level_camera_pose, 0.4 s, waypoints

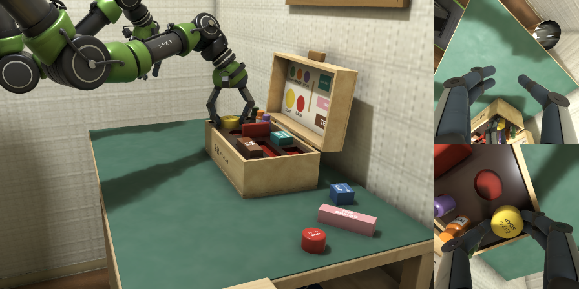R 34 299 1022, 1 100 0, -100 1 7, 44, tips 0 -31 145, 12 30 146, -12 30 146. L -206 206 1198, 0 100 0, 58 0 82, 36, tips 0 27 145, 12 -26 146, -12 -26 146. Base. Camera 397, 0 34 94, 100 0 0
R508575505501600500400501507044t500500500i500500500m500500500 L448551550500600500558500582036t500500500i500500500m500500500 B500500500

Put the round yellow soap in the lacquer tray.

R508574505501600500400501507053t500495500i500505500m500505500 L448551549500600500558500582037 B500501500
